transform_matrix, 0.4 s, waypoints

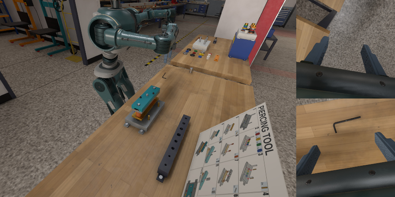R 381 80 147, 0 0 -100, 17 99 0, 109. L 338 347 205, 0 1 -100, -100 -1 0, 65. Base. Camera 440 -964 549, -14 78 -61, 97 22 6
right matrix: -0.986 0.165 0.000 0.381 0.165 0.986 -0.004 0.080 0.000 -0.004 -1.000 0.147; gripper: 0.109
left matrix: 0.012 -1.000 -0.004 0.338 -1.000 -0.012 0.007 0.347 -0.007 0.004 -1.000 0.205; gripper: 0.065
base: 0.000 0.000 0.000

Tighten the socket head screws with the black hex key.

right matrix: -0.988 0.156 -0.002 0.381 0.156 0.988 -0.005 0.084 0.001 -0.005 -1.000 0.030
left matrix: 0.012 -1.000 -0.004 0.338 -1.000 -0.012 0.007 0.346 -0.007 0.004 -1.000 0.205
